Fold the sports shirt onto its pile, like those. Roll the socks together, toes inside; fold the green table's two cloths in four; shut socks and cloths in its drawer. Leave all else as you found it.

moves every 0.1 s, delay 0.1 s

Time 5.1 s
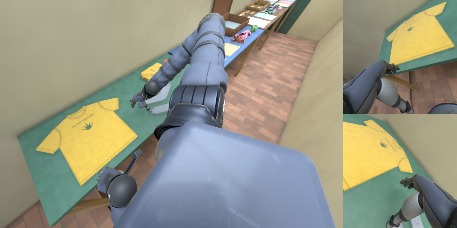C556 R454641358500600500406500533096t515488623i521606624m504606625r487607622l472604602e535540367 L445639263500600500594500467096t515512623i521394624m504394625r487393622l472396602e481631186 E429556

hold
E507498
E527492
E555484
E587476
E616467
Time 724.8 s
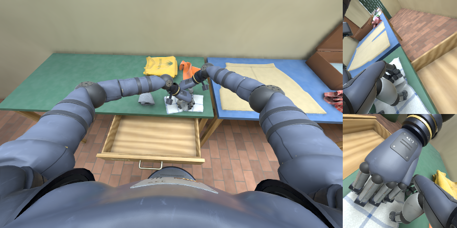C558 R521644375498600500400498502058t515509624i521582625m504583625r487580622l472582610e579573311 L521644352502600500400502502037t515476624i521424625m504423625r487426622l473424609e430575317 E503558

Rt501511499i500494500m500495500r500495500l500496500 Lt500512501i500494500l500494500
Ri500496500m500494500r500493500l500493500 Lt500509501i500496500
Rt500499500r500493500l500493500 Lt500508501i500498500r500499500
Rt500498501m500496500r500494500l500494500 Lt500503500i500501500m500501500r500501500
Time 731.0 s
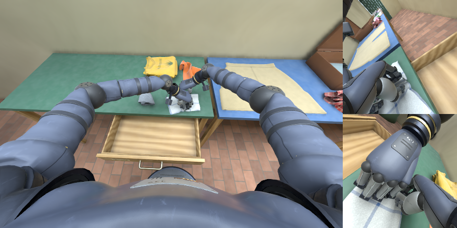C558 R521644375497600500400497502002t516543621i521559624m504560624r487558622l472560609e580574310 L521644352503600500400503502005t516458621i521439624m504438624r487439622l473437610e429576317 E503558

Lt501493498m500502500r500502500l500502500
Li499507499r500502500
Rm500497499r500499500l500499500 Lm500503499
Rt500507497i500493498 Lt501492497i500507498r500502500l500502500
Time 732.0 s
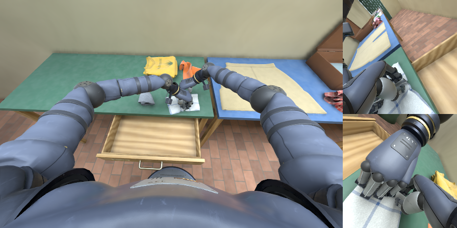C558 R521642375496600500400496502000t516543621i521558625m504559624r487555622l472558609e581573310 L521642352503600500400503502003t516459622i521441625m504440624r487443622l473442610e429574317 E503558

R500489499t500508497e505490501 L499489500
R500489499m500497499 L500488500
R500488500 L500488499
R500489500 L501488499
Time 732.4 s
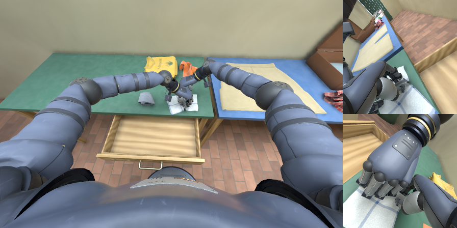C558 R521637375496600500400496502000t516543622i521558625m504559624r487555622l472557609e583569311 L521637352504600500400504502003t516459622i521441625m504440624r487444621l473442610e428572318 E503558

R501488500r500499500 L501488500
R501488499 L501488499
R501487498 L500488498
R501487498500501500500 L500487499
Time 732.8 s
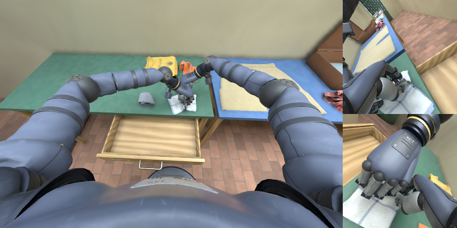C558 R522632374496600500400496502000t516543622i521558625m504558624r487554622l472557609e585567311 L521632352504600500400504502003t516459622i521441625m504440624r487444621l473442610e427569318 E503558

R501487499 L501487499
R501488499 L501487499500501500500
R500488498 L501488499
R501488499 L501488499
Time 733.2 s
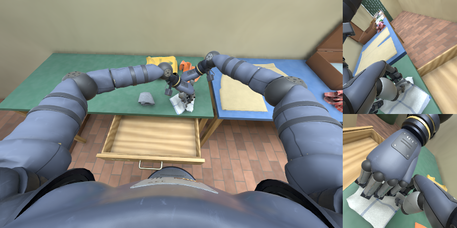C558 R522627374496600500400496503000t516543622i521558625m504558624r487554622l472557609e587564311 L521627351504600500400504502003t516459622i521441625m504440624r487444621l473442610e426566319 E503558

R501487499 L501487498e499490502
R501487499 L501487498
R501488498 L501488498
R501488498 L501488499
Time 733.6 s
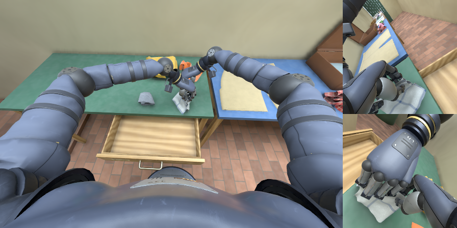C558 R522621373496600500400496503000t516543622i521558625m504558624r487554622l472557609e589561310 L522621351504600500400504503003t516459622i521441625m504440624r487444621l473442610e426563319 E503558

R501488499500501500500e504490500 L501487499500501500500
R501487499 L501487498
R501487498 L501487498
R501489499 L501489499
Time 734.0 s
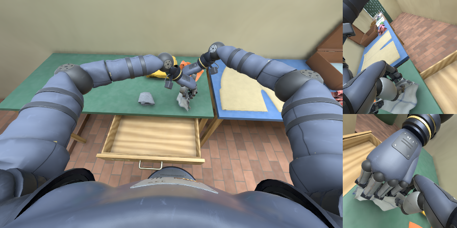C558 R523616373496600500400496503000t516543622i521558625m504558624r487554622l472557609e591558310 L522616350504600500400504504003t516459622i521441625m504440624r487444621l473442610e425560320 E503558

L500494500
L500498500
hold
hold
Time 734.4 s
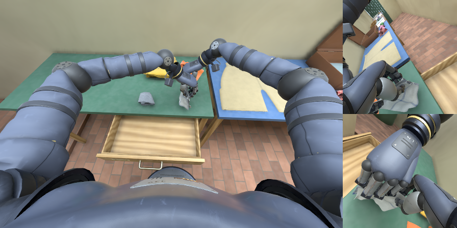C558 R523613373496600500400496504000t516543622i521558625m504558624r487554622l472557609e592557310 L522613350504600500400504504003t516459622i521441625m504440624r487444621l473442610e425559320 E503558

R500499499
hold
hold
hold
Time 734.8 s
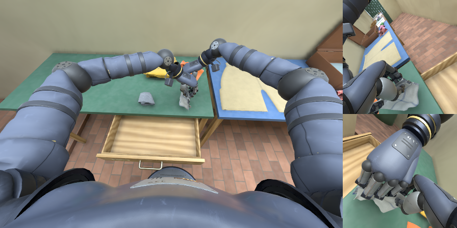C558 R523613373496600500400496504000t516543622i521558625m504558624r487554622l472557609e592556310 L522613350504600500400504504003t516459622i521441625m504440624r487444621l473442610e425559320 E503558

hold
hold
hold
hold
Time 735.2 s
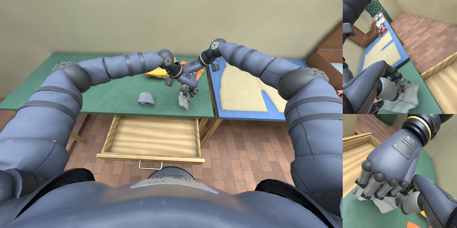C558 R523613373496600500400496503000t516543622i521558625m504558624r487554622l472557609e592556310 L522613350504600500400504504003t516459622i521441625m504440624r487444621l473442610e425559320 E503558

hold
hold
hold
hold
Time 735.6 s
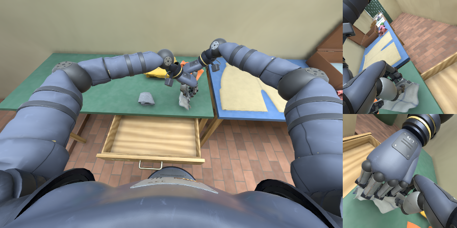C558 R523613373496600500400496503000t516543622i521558625m504558624r487554622l472557609e592556310 L522613350504600500400504504003t516459622i521441625m504440624r487444621l473442610e425559320 E503558

hold
hold
hold
hold
hold
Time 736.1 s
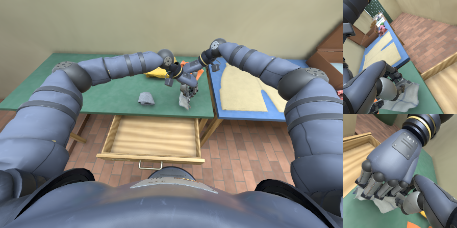C558 R523613373496600500400496503000t516543622i521558625m504558624r487554622l472557609e592556310 L522613350504600500400504504003t516459622i521441625m504440624r487444621l473442610e425559320 E503558

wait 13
R505501491500500499500 L505501491
R510501483500500498500 L509501482500500499500
R513501479 L512501478500501498500
R513501478500501499500 L512501478500501497500e500500500
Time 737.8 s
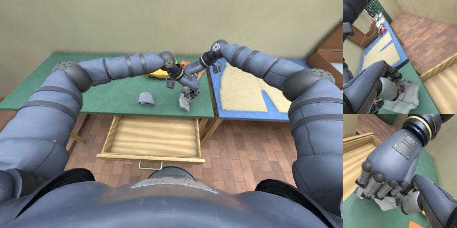C558 R525614369498600500400498503000t516543622i521558625m504558624r487554622l472557609e596556308 L524613346504600500400504504003t516459622i521441625m504440624r487444621l473442610e425559320 E503558

R512502479500501498500 L512502479e503498501
R512501480500500498500 L511502480499500498500e503498501
R512501479499500498500 L512501479499500498500
R512502479 L512501479500500498500
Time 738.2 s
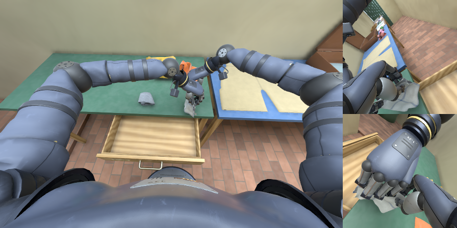C558 R530614360500600501400500504000t516543622i521558625m504558624r487554622l472557609e605555303 L529614338507600500400507504003t516459622i521440625m504440624r487444621l473442610e426559320 E503558

R512502479500500499500e517494487 L512501479500501498500
R512502479500500498500 L512501479500501497500
R512501479 L511502479
R512501479499500498500 L511502479500500498500
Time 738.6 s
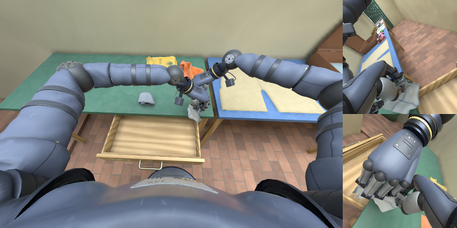C558 R536615351503600500400503505000t516543622i521558625m504558624r487554622l472557609e612553297 L535615329511599499401511505003t516458622i521440625m504440624r487444621l473442610e428559321 E503558

R512502479 L512502479500500498500
R512502480500501498500 L512502479500500498500
R511505481 L511504480500500498500
R510506482499500499500 L510506482499500497500
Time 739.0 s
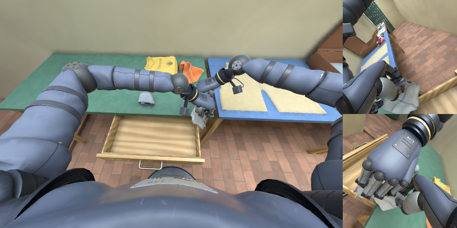C558 R541616342505600500400505505000t516543622i521558625m504558624r487554622l472557609e619552291 L540616320513599500401513505003t516458622i521440625m504440624r487444621l473442610e431560321 E503558

R510507483499500499500 L510508483
R511508483500500499500 L510508483500500498500e508506500
R511508483500500499500 L510508482500500497500
R511508482 L510507482500500497500
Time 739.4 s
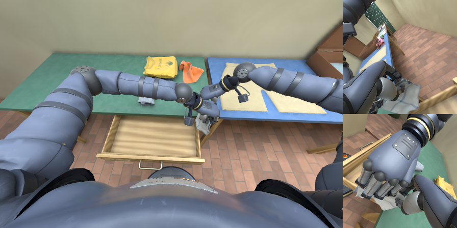C558 R546619335507600500400507505000t516543622i521558625m504558624r487554622l472557609e624552285 L544619312517599499402517505003t516458622i521440625m504440624r487444621l473442610e434563321 E503558

R510507483500500498500 L510508483500500498500
R510507483 L510508483500500498500
R510508483e508497487 L510508483500500497500
R510508483499500499500e508498487 L510508483
